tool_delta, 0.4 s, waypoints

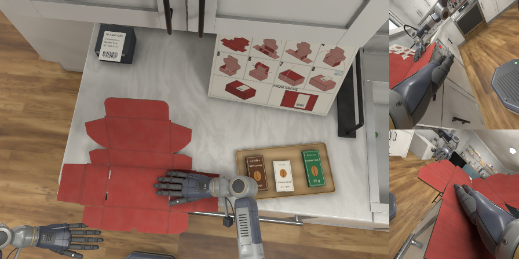R -25 1125 125, -32 95 3, -94 -32 7, 34, tips 55 104 75, 26 147 92, 4 158 96, -19 148 93, -40 123 84. L -392 1149 -31, 26 97 -1, -97 26 4, 29, tips 55 -104 74, 27 -143 96, 4 -153 102, -18 -145 98, -40 -123 85. Base. Camera 1990, 0 95 30, 100 -1 0

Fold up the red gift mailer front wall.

R500496509503501500485t501500500i501497505m501494507r501496505l500501500 L507414503500498490500t500500500i500499501r500500500l500500500 B500500500
